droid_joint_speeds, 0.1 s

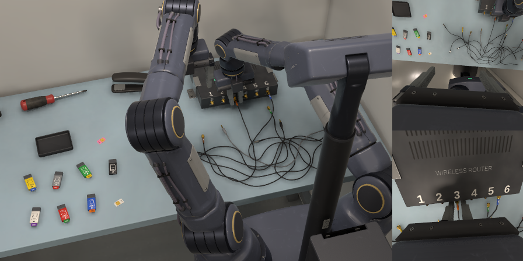R joints -27 70 -14 54 -12 67 26, 605 -17 36, 0 -10 -99, 0 -99 10, 16. L joints -23 8 -1 87 -18 93 22, 392 184 347, 0 0 -100, 0 -100 0, 110. Torso joints 535. Camera -687 410 1446, 64 -15 -75, -24 -97 -1

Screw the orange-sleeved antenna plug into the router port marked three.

[-0.26, 0.42, -0.30, -0.49, -0.28, 0.54, 0.25, 0.85, 0.00, 0.00, 0.00, 0.00, 0.00, 0.00, 0.00, 0.00, 0.000]
